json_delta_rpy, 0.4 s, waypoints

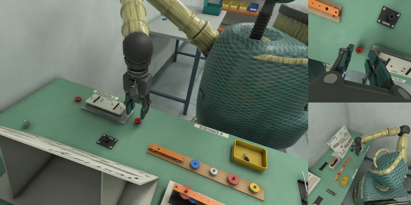R 500 154 893, 1 -1 -100, 89 -46 1, 42. Camera 514 632 1329, -11 -76 -64, -99 10 6

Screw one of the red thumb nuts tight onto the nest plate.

{"arm": {"position": {"x": 0.8, "y": 2.0, "z": -47.8}, "rotation": {"roll": 0.6, "pitch": 0.4, "yaw": -1.9}}}
